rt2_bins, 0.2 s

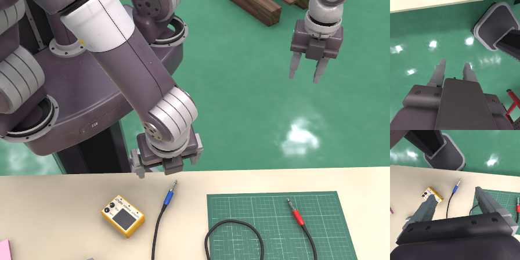R 325 -57 149, -24 14 -96, 50 87 0, 94. L 395 318 176, -2 0 -100, -88 -47 2, 44. Base. Camera 634 -313 749, -42 46 -78, 73 68 0

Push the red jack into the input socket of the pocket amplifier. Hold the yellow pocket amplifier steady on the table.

0 124 116 122 135 140 106 0 143 107 117 126 127 80 135 128 128 128
